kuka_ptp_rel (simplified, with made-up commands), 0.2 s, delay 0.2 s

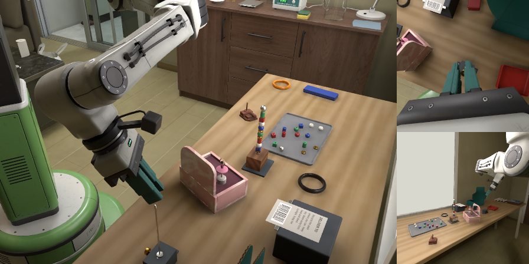R joints 82 96 99 59 -73 -97 67, 181 -613 980, 44 -22 -87, -44 -90 0, 13. Torso joints 393. Base. Camera 60 -1052 1413, 36 75 -56, 90 -43 0

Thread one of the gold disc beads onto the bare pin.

PTP_REL {A1 0.04, A2 -0.96, A3 0.21, A4 -0.22, A5 0.68, A6 0.64, A7 -0.18}
GRIP(9.5)
